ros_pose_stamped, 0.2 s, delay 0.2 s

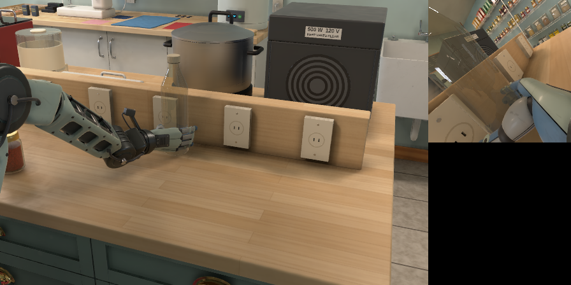R 321 718 61, -18 97 -17, 98 18 0, 77, tips 13 -5 104, 17 92 103, 3 77 105, -10 79 102, -24 86 87. Camera 822 -359 550, -31 86 -41, 94 35 1
pose: {position: {x: 0.3208, y: 0.7183, z: 0.0611}, orientation: {x: -0.488, y: -0.587, z: -0.412, w: 0.497}}
gripper: {position: 0.0771}
thumb: {thumb_x: 0.0126, thumb_y: -0.0051, thumb_z: 0.1042}
index: {index_x: 0.0174, index_y: 0.0917, index_z: 0.1028}
middle: {middle_x: 0.0035, middle_y: 0.0774, middle_z: 0.1053}
ring: {ring_x: -0.0103, ring_y: 0.0794, ring_z: 0.1019}
little: {little_x: -0.0236, little_y: 0.0860, little_z: 0.0867}

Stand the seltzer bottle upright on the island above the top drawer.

pose: {position: {x: 0.3205, y: 0.7180, z: 0.0610}, orientation: {x: -0.488, y: -0.587, z: -0.412, w: 0.497}}
gripper: {position: 0.0283}
thumb: {thumb_x: 0.0146, thumb_y: 0.0353, thumb_z: 0.1024}
index: {index_x: 0.0174, index_y: 0.0720, index_z: 0.1070}
middle: {middle_x: 0.0035, middle_y: 0.0667, middle_z: 0.1044}
ring: {ring_x: -0.0103, ring_y: 0.0755, ring_z: 0.1019}
little: {little_x: -0.0236, little_y: 0.0890, little_z: 0.0847}
